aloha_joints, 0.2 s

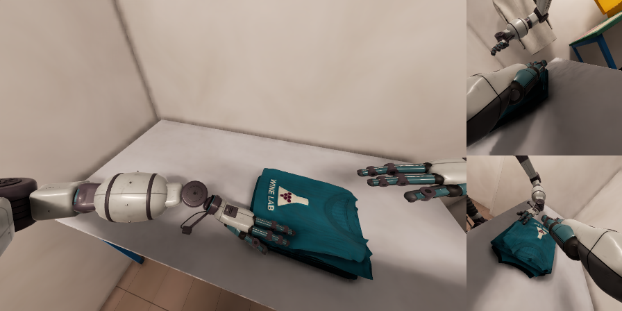R joints 80 94 -54 115 136 -65 -72, 513 -408 197, 3 19 -98, 15 97 19, 35, tips 74 128 91, 38 177 120, 6 189 125. L joints 85 54 -89 124 119 -28 -70, 435 -28 -12, -8 -50 -86, 14 85 -51, 36, tips 73 -128 92, 38 -178 119, 6 -191 124. Torso joints 402. Base. Head 9 43. Camera 228 12 558, 72 11 -68, 15 -99 0
[1.477, 0.946, -1.554, 2.156, 2.083, -0.485, -1.227, 0.30, 0.073, -0.128, 0.092, 0.038, -0.178, 0.119, 0.006, -0.191, 0.124, 1.404, 1.646, -0.942, 2.002, 2.375, -1.135, -1.255, 0.29, 0.074, 0.128, 0.091, 0.038, 0.177, 0.120, 0.006, 0.189, 0.125, 0.402, 0.000, 0.000, 0.000, 0.149, 0.751]

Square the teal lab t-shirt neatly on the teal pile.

[1.555, 0.936, -1.627, 2.166, 1.978, -0.478, -1.092, 0.17, 0.073, -0.128, 0.092, 0.038, -0.168, 0.128, 0.007, -0.169, 0.144, 1.405, 1.643, -0.940, 1.999, 2.374, -1.137, -1.253, 0.29, 0.073, 0.128, 0.091, 0.038, 0.177, 0.120, 0.006, 0.189, 0.126, 0.402, 0.000, 0.000, 0.000, 0.148, 0.751]
